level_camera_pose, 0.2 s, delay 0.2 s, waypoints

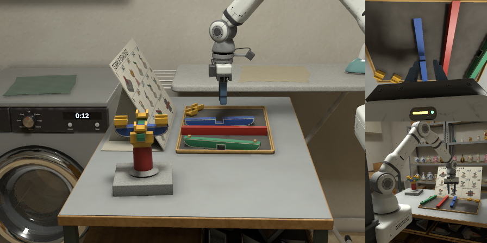R 119 547 1893, -1 100 -1, 3 -1 -100, 34. Base. Camera 648, -1 31 95, 100 2 0
R530637723499600499503499400034 B500500500

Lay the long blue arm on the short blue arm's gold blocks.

R532645727500600500503500400034
